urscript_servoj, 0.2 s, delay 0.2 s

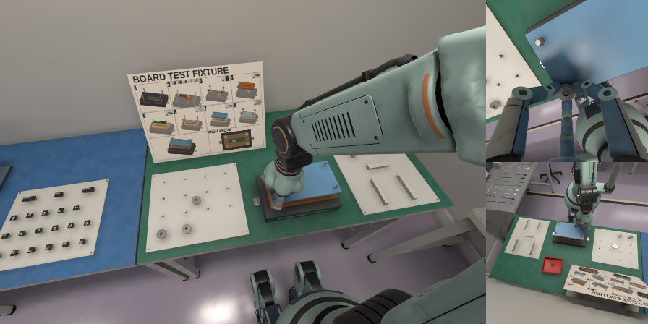R joints -12 -4 136 -4 38 158, 275 59 116, -1 0 -100, -81 -59 1, 20, tips 0 -20 145, 15 8 145, -15 9 145. Torso joints 165. Base. Head -10 56. Camera 50 197 643, 55 -10 -83, -17 -98 0
servoj([-0.2041, -0.0758, 2.3739, -0.0638, 0.6622, 2.7614])
rq_move(219)
set_thumb([0.000, -0.020, 0.145])
set_index([0.015, 0.008, 0.145])
set_middle([-0.015, 0.009, 0.145])
set_torso([0.165])
set_base([0.000, 0.000, 0.0000])
set_head([-0.1746, 0.9761])

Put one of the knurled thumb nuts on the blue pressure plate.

servoj([-0.2061, -0.0702, 2.3702, -0.0650, 0.6611, 2.6886])
rq_move(216)
set_thumb([0.000, -0.022, 0.145])
set_index([0.017, 0.009, 0.145])
set_middle([-0.017, 0.010, 0.145])
